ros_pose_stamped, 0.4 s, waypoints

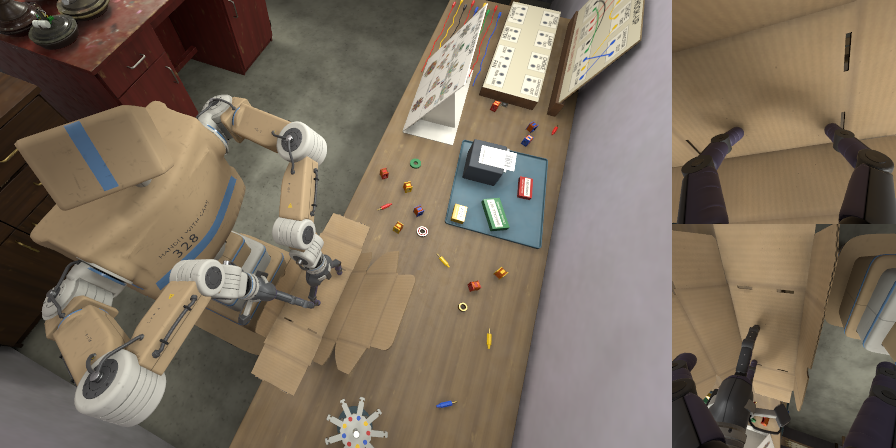R 358 -54 906, 25 27 -93, -97 1 -26, 126, tips 0 -99 129, 0 105 127. L 452 31 818, 22 -5 -97, 18 98 -1, 95, tips 0 56 146, 0 -56 147. Base. Camera 604 -187 1785, -20 39 -90, 91 41 -3
right_pose: {position: {x: 0.3578, y: -0.0543, z: 0.9060}, orientation: {x: -0.702, y: 0.687, z: 0.004, w: 0.187}}
right_gripper: {position: 0.1261}
right_thumb: {thumb_x: 0.0000, thumb_y: -0.0990, thumb_z: 0.1289}
right_index: {index_x: 0.0000, index_y: 0.1049, index_z: 0.1269}
left_pose: {position: {x: 0.4519, y: 0.0314, z: 0.8183}, orientation: {x: 0.089, y: 0.990, z: -0.014, w: 0.112}}
left_gripper: {position: 0.0950}
left_thumb: {thumb_x: 0.0000, thumb_y: 0.0559, thumb_z: 0.1460}
left_index: {index_x: 0.0000, index_y: -0.0557, index_z: 0.1466}
base: {forward: 0.0000, left: 0.0000, turn_left: 0.000}

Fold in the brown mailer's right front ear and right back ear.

right_pose: {position: {x: 0.3770, y: -0.1155, z: 0.9124}, orientation: {x: -0.686, y: 0.686, z: 0.147, w: 0.194}}
right_thumb: {thumb_x: 0.0000, thumb_y: -0.1007, thumb_z: 0.1265}
right_index: {index_x: 0.0000, index_y: 0.1031, index_z: 0.1280}
left_pose: {position: {x: 0.4514, y: 0.0322, z: 0.8099}, orientation: {x: 0.091, y: 0.990, z: -0.012, w: 0.111}}
left_gripper: {position: 0.0954}
left_thumb: {thumb_x: 0.0000, thumb_y: 0.0567, thumb_z: 0.1459}
left_index: {index_x: 0.0000, index_y: -0.0547, index_z: 0.1471}
base: {forward: 0.0000, left: -0.0002, turn_left: 0.000}
